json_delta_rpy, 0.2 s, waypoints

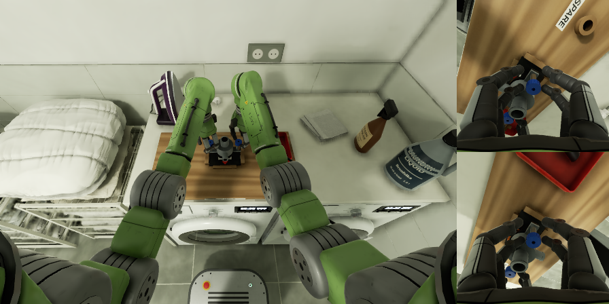R 611 -56 127, 0 0 -100, -84 -55 0, 29, tips 18 -23 146, 18 22 146, -18 23 146, -18 -23 147. L 586 85 128, 1 0 -100, 84 55 1, 29, tips 18 23 146, 18 -22 146, -18 -23 147, -18 24 146. Base. Head 0 54. Camera 108 0 748, 58 0 -82, 0 -100 0

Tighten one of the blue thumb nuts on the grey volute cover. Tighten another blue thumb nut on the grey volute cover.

{"right": {"position": {"x": 1.0, "y": 1.5, "z": 0.2}, "rotation": {"roll": 0.4, "pitch": -0.2, "yaw": 5.4}, "grip": 0.18, "thumb": {"thumb_x": 0.0, "thumb_y": 3.6, "thumb_z": 0.0}, "index": {"index_x": 0.0, "index_y": -2.5, "index_z": 0.0}, "middle": {"middle_x": 0.0, "middle_y": -2.5, "middle_z": 0.0}, "ring": {"ring_x": 0.0, "ring_y": 2.9, "ring_z": 0.1}}, "left": {"position": {"x": -1.4, "y": -1.1, "z": 0.2}, "rotation": {"roll": 0.1, "pitch": 0.3, "yaw": 4.9}, "grip": 0.16, "thumb": {"thumb_x": 0.0, "thumb_y": -2.8, "thumb_z": -1.0}, "index": {"index_x": 0.0, "index_y": 4.0, "index_z": 0.0}, "middle": {"middle_x": 0.0, "middle_y": 6.0, "middle_z": -1.0}, "ring": {"ring_x": 0.0, "ring_y": -4.0, "ring_z": 0.0}}, "base": {"forward": -0.5, "left": 0.4, "turn_left": 0.0}}
